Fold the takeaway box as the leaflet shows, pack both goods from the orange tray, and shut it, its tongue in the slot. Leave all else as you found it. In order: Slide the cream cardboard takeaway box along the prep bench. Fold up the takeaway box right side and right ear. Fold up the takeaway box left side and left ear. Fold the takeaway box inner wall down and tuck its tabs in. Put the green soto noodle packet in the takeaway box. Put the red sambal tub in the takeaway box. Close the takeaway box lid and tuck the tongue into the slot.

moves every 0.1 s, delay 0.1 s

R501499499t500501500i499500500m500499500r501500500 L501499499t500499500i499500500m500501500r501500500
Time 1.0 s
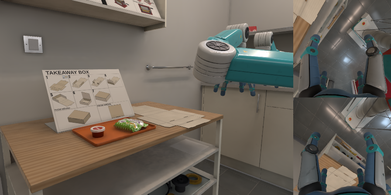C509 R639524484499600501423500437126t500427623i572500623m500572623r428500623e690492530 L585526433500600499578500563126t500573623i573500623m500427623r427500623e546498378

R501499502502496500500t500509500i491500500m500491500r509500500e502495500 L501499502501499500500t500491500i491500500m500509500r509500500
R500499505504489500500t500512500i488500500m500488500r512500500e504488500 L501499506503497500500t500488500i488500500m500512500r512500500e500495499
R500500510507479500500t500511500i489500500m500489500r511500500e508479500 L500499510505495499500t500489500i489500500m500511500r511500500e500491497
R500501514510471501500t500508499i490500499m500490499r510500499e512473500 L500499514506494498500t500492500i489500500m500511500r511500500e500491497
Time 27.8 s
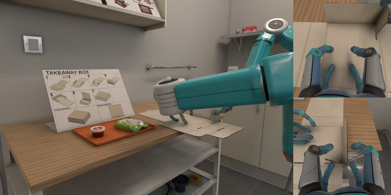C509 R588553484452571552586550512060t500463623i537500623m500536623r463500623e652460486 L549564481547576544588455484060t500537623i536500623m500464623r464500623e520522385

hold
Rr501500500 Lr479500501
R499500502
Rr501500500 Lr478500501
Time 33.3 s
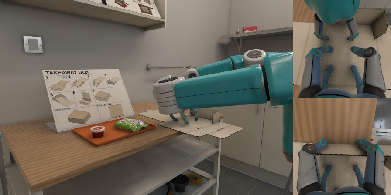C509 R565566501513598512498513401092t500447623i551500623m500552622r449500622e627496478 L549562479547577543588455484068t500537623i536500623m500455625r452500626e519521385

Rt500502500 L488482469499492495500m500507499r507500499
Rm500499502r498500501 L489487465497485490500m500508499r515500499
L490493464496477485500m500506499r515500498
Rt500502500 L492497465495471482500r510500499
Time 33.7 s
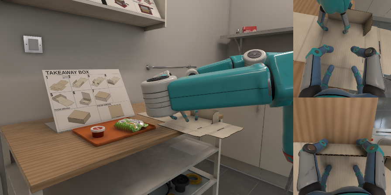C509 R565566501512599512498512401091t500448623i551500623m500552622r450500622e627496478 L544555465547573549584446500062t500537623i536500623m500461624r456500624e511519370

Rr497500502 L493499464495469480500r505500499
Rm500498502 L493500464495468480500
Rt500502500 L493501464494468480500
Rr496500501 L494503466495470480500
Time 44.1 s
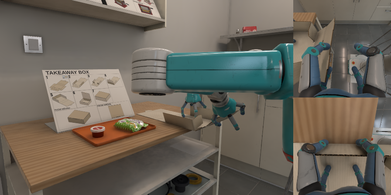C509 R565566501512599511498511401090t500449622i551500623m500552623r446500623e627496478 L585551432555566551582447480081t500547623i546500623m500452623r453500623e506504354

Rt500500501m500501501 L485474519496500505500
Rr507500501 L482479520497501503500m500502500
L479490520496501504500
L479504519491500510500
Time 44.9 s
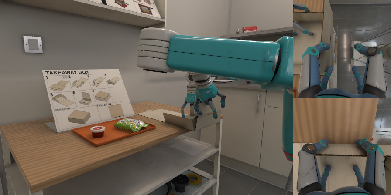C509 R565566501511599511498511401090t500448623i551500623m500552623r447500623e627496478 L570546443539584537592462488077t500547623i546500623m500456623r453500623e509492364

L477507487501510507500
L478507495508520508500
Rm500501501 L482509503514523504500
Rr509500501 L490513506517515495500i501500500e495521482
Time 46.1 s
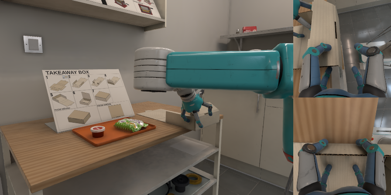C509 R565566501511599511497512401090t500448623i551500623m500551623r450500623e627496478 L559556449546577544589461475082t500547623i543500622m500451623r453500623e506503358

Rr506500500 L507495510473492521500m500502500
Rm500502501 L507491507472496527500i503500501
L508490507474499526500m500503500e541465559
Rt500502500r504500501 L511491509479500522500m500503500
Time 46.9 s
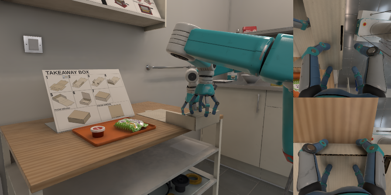C509 R565566501512599511497511401090t500448623i551500623m500551623r451500623e627496478 L566552457496600498600504497080t500547623i546500623m500454623r453500623e531483397

hold
Rr500500501 Li504500501m500499500
Rm500503501r499500500
L500502500
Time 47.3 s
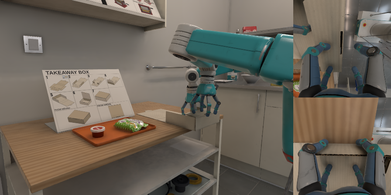C509 R565566501511599511497511401090t500448623i551500623m500551623r451500623e627496478 L567552458496600498600504497079t500547623i546500623m500454623r453500623e533483399

Rr498500500 L500504501499500499500
Rr497500501 L500506500i505500500
L500508500
Rr496500501 L500509500500501499500
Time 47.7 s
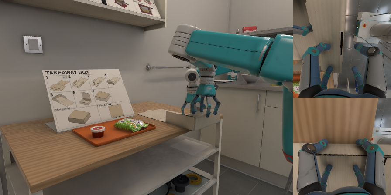C509 R565566501512599511497511401090t500448623i551500623m500551623r451500623e627496478 L567553458497600498600503497080t500547623i545500623m500453623r453500623e532484399

L499509500i506500501
Rt500503501r495500500 L499509499i507500501
Rr494500500 L500510500499500499500
L500510500
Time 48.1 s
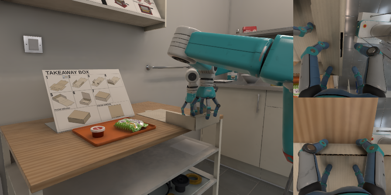C509 R565566501511599511497512401090t500448623i551500623m500551623r451500623e627496478 L567555458497600499600502496079t500547623i550500623m500454623r453500623e532485398

Rr493500500 L499509499i497500500
Rm500503501 L499509499500500498500i496500500
Rr492500500 L499509499
Rm500503501 L499509499500500498500m500502501
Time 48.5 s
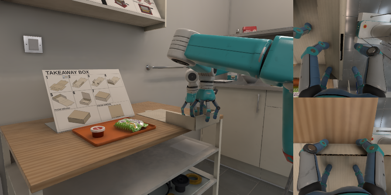C509 R565566501512599511497512401090t500448624i551500623m500552623r451500623e627496478 L567558459498600500600502496082t500547623i549500623m500451623r453500623e531487399

Rt500502500r492500500 L500507499m500503501
Rr491500500 Lm500504501
L500501499500499499500i499500500m500505501
Rr490500500 Lm500506500
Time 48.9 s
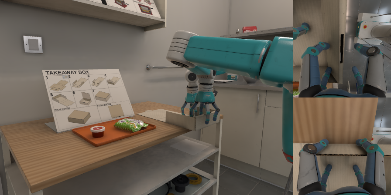C509 R565566501512599511497512401090t500448624i551500623m500552623r451500623e627496478 L567560459499600500600501496083t500547623i548500623m500450623r453500623e531488398

Lm500507500
Rr489500500 L500501499500500499500
Lm500507500
Rr489500500 Lt500493500i493500500m500501500r508500500
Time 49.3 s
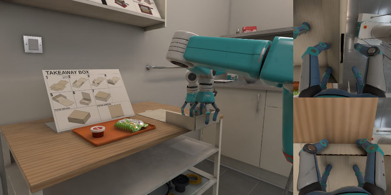C509 R565566501512599511497512401090t500449623i551500623m500552623r450500623e627496478 L567561459499600500600501496082t500547623i547500623m500451623r453500623e530488398

Rt500502500r488500500 L501502500t500488500i488500500m500499500r512500500
L501504500t500488500i488500500r512500500
Rt500502500 L500506499t500488500i501500500r512500500
Rt500502499r488500499 L500506499t500487500r512500500
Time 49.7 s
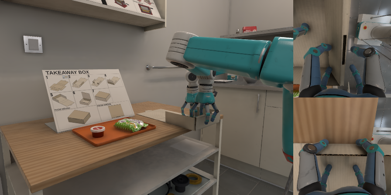C509 R565566501511599511497512401090t500449623i551500623m500552623r450500623e627496478 L567562459500600501600500497071t500535623i542500624m500451623r464500623e530489398

Rt500501499r487500499 L500506499t500487500r512500500
L500505500t500487500r512500500
L500504500t500487500r512500500
R502507498m500503502 L500503499t500489500r513500500
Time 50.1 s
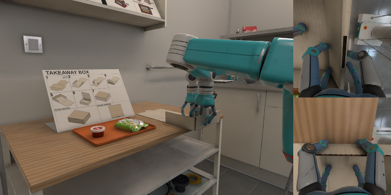C509 R565566501511599511497512401090t500449623i551500623m500552623r449500623e627496478 L567564459500600501600500497058t500521624i546500623m500450623r475500623e530490399

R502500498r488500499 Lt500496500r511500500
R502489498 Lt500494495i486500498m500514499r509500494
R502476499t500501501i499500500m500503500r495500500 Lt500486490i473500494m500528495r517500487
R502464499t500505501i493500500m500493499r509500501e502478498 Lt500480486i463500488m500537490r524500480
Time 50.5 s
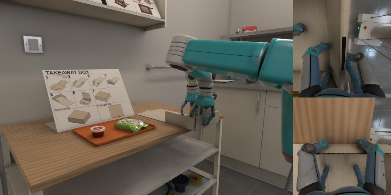C509 R565564501513598512497512401092t500449622i551500623m500554625r438500622e627495478 L567565459500600500600500496044t500512622i543500623m500455623r488500622e530491399

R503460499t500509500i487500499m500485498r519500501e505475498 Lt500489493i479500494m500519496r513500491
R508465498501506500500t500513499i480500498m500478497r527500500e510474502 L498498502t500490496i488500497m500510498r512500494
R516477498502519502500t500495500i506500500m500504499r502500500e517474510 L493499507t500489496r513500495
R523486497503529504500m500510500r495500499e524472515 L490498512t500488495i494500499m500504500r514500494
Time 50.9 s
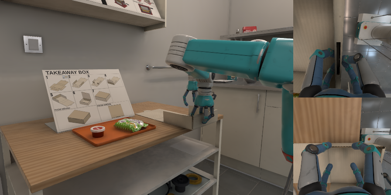C509 R568549500514598513490514401066t500459623i537500622m500538623r457500623e630484478 L566565460500600500600500497017t500506619i522500619m500476619r494500618e530491399

R528491496504534504500e525474515 L489499513t500486493i493500498m500506498r516500491
R528492496504534504500m500506500r496500500e524475511 L488498513t500485492i492500497m501508497r517500490
R526495496503533504500e522478508 L487499512
R521500497503528504500 L488499513t500485491m501507498
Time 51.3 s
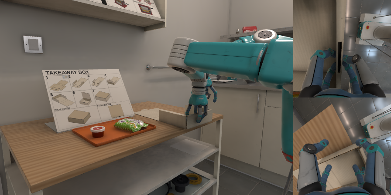C509 R579545499513598512444518419089t500449623i551500623m500551623r449500623e641472484 L561565465500600500600500496015t500505622i521500619m500477619r495500620e532492400

R513508498502516502500 L489499512m501507498
R507511498500506500500 L491499509m501507498
R503508497 L493499506t500483489i489501496m501510496r520500486
Lt500481487i486501494m501513494r522500483
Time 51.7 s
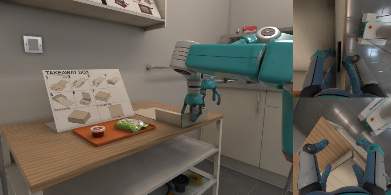C509 R584549499513599511427517434088t500449623i551500623m500550623r448500623e645469486 L556565470500600501600500495015t500505622i521500619m500477620r495500620e534494402

Rm500502500 Lt500479485i483501492m501516493r524500481
Li483501492m501515493
R499500497 Li484501492m501515493
R499504497m500502499 Li484501492m501515493
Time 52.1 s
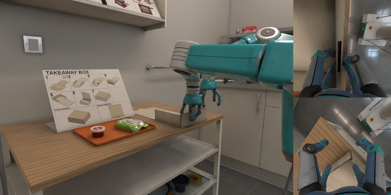C509 R584549499513599511427517434089t500449623i551500623m500551624r448500623e645469487 L556565470500600502600500495014t500505622i520500619m500478620r495500620e533494402

R499508498501499500500 Li484501492m502515493
R499509498501500500500m500502499 Li484501492m502515493
R499510499 Li484501492m502515493
R500513499m500503501 Li484502492m502515493
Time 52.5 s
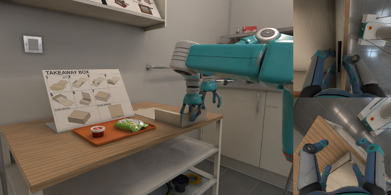C509 R584551498511599511427516433088t500449623i551500623m500550622r448500623e645470487 L556565470501600501600499496014t500505622i520500620m500478620r495500620e534495402

R500514500501501498500 Li484502492m502515493
R501513500m500506503 Li483502492m502515493
Rm500507503 Li483502492m502515493
R502512501m500509503 Li483502491m502515493
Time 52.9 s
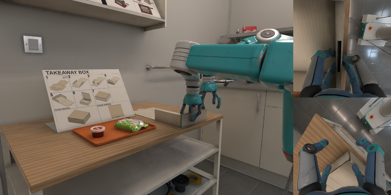C509 R583552498509599510426514434086t500449623i551500623m500547621r448500623e646471488 L556565470501600501600499496014t500505622i521500620m500477620r495500620e534495402

Rm500510504 Li483502491m502515493
Rt500508500i493500500m500495503r507500500 L501498500t500488493i490501496m501509497r515500491
R502510501t500512500i488500500m500494503r511500500 Lt500499500i499500500m500501500r502500500
R502509502t500511500i488500500m500494502r511500500 L501497500t500501500i501500500m500499500r499500500
R503507502t500504500i495500500m500494502r510500500 Lt500502500i502500500m500498500r498500500
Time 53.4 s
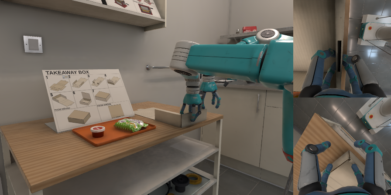C509 R583552498509599509426513434075t500457623i544500623m500546622r455500623e646471488 L556564470501600501600499496017t500507623i522500621m500477621r494500621e534495402

R504499504t500504500i495500500r505500500e496498495 L501494500t500503499i503500500m500497500r497500499
R506485507m500498502r504500500e499491494 L501488500t500510499i508500500m500492500r489500500
R504476510501507499500t500506499i492500499m500492500r507500499 L500478500t500522500i520500502m500479502r477500502
R498477510498523506500t500512497i483500496m500483497r516500496 L501466499t500524500i522500502m500476502r473500502
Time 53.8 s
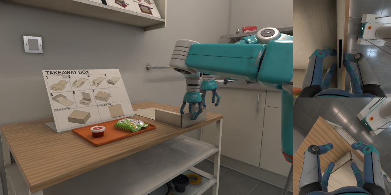C509 R584548500512599510426516435067t500462623i538500623m500543623r462500624e646470487 L556561470500600500600500496029t500514623i527500621m500471621r487500621e534493402

R495486511496537511500t500514496i480500494m500479495r520500494 L497460496500498500500t500519501i515500502m500485502r480500502
R493491512495544513500t500497501i504500501m500500501r495500501e511497506 L488462490500492500500t500509500i505500500m500496500
R491493512494548514500t500491502m500507502e511496505 L476469482500485500500i498500500m500503500
R490494512494549515500i513500503e513495505 L465479475500478500500t500501500i495500500m500505500
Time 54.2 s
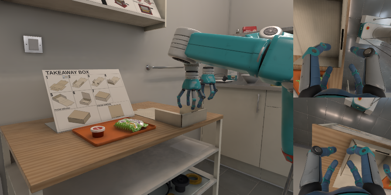C509 R582543505498600501401498484047t500470622i527500621m500530622r473500621e650468489 L552546468500600500600500505069t500536623i544500623m500454623r465500623e532485399

R491495514493548515500e515499508 L458487470499474500500i493500500m500506500
R491495514492548514500e514499507 L455491469500472499500m500507500
R491495513489547513500e512504509 L455492468500472499500m500506500
R490494513482545511500e511511511 L455491468500473500500
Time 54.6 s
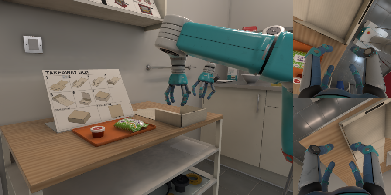C509 R577541511476597500419480555060t500463623i536500623m500536623r463500623e656467492 L534541455500600501590499543063t500536623i538500623m500460623r464500623e522480385

R490496514477544511500e510519514 L457491469499473500500
R490496515475543511500e511520514 L459491472499474500500
R491495514475543511500e512519514 L465492475500478500500
R491494514476543510500e513515511 L476493482500485500500
